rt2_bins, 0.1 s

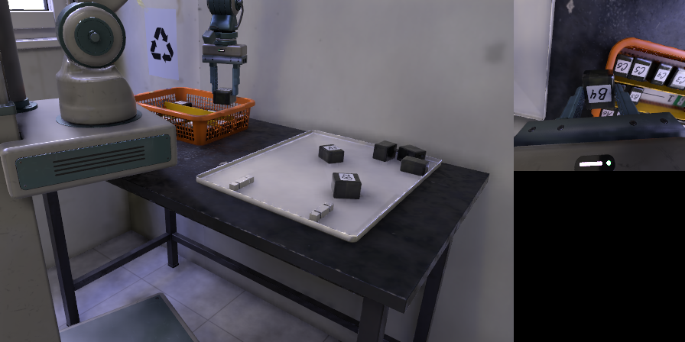R 426 112 151, 0 -1 -100, -61 79 -1, 49. Base. Camera -158 -853 379, 54 75 -38, 82 -58 3

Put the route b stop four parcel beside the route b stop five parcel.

0 127 151 128 127 128 119 152 128 128 128
